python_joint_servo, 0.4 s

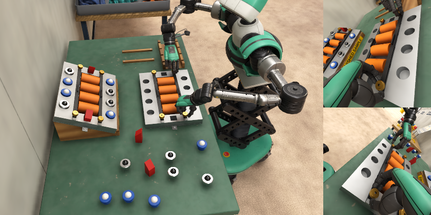R joints 98 44 -87 110 106 -59 -32, 435 -10 56, 1 0 -100, -6 100 0, 26, tips 15 26 124, 24 68 126, 7 68 125, -10 40 66, -22 39 59. L joints 82 99 -73 121 108 -53 -30, 429 336 56, 1 1 -100, -70 71 0, 25, tips 14 -28 124, 24 -68 125, 6 -67 125, -9 -41 57, -22 -41 52. Torso joints 187. Base. Camera 657 1311 1061, -8 -71 -70, -99 12 0
right.servo_j([1.716, 0.763, -1.523, 1.925, 1.858, -1.029, -0.562])
right.gripper.move(0.026)
right.move_thumb(0.015, 0.026, 0.124)
right.move_index(0.024, 0.068, 0.126)
right.move_middle(0.007, 0.068, 0.125)
right.move_ring(-0.010, 0.040, 0.066)
right.move_little(-0.022, 0.039, 0.059)
left.servo_j([1.436, 1.732, -1.281, 2.107, 1.893, -0.929, -0.524])
left.gripper.move(0.025)
left.move_thumb(0.014, -0.028, 0.124)
left.move_index(0.024, -0.068, 0.125)
left.move_middle(0.006, -0.067, 0.125)
left.move_ring(-0.009, -0.041, 0.057)
left.move_little(-0.022, -0.041, 0.052)
torso.move(0.187)
base.move(0.000, 0.000, 0.000)

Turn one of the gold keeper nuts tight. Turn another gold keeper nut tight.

right.servo_j([1.649, 0.516, -1.440, 1.579, 2.090, -1.479, -1.329])
right.move_thumb(0.015, 0.028, 0.124)
right.move_index(0.024, 0.065, 0.126)
right.move_middle(0.007, 0.066, 0.125)
right.move_little(-0.022, 0.040, 0.059)
left.servo_j([1.452, 1.781, -1.310, 2.366, 1.191, -0.951, 0.669])
left.gripper.move(0.024)
left.move_thumb(0.014, -0.029, 0.124)
left.move_middle(0.006, -0.066, 0.125)
left.move_ring(-0.010, -0.041, 0.062)
left.move_little(-0.021, -0.040, 0.056)
torso.move(0.190)
